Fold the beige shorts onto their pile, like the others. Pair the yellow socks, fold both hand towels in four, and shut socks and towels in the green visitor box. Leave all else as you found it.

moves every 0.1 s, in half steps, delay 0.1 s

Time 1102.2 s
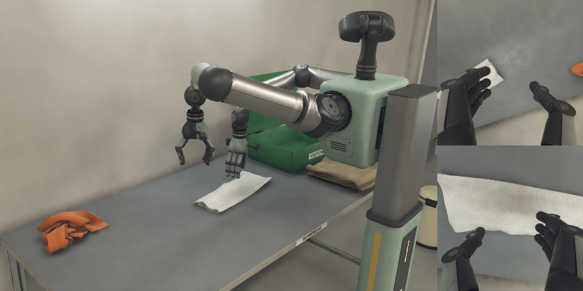C519 R523677673499600499455499411090t500446645i523553647m500553647r477553647e589582698 L481640609500600499403500475069t500544645i523458646m500458647r477458647e499556541

R492528479500522500500
R497526486499518501500
R500524492499512501500
R501524496
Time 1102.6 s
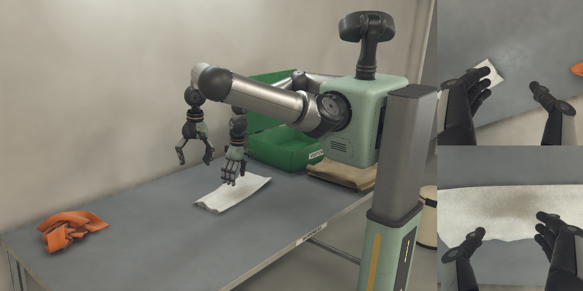C519 R521684669499600498441498419090t500446645i523553647m500553647r477553647e587587695 L481640609500600499403500475069t500544645i523458646m500458647r477458647e499556541

R503524497
R503524497
R503524497
R503520497500502500500
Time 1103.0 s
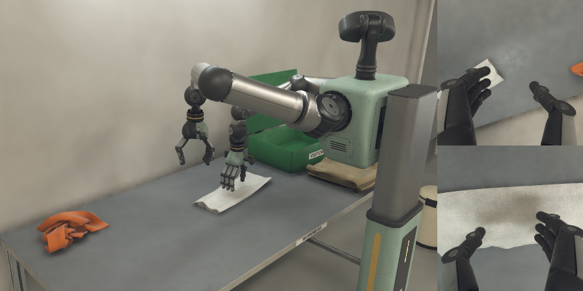C519 R521689668499600498440498420090t500446645i523553647m500553647r477553647e586591694 L481640609500600499403500475069t500544645i523458646m500458647r477458647e499556541

R503514497
R501508499
R503504500
hold
